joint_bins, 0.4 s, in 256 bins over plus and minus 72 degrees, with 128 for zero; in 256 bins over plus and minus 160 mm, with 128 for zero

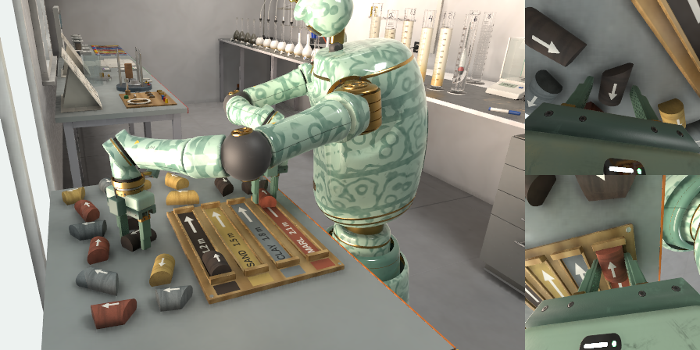R joints 87 -11 -91 104 -147 118 140, 310 122 33, 0 1 -100, -91 -41 -1, 41. L joints 95 46 -90 77 115 -99 116, 605 326 19, -1 1 -100, -81 59 1, 66. Torso joints 195. Base. Camera 320 1148 526, 0 -92 -39, -100 -1 2

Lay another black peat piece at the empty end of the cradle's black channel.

127 128 128 128 128 127 128 134 128 128 128 128 128 128 128 63 128 128 128 128
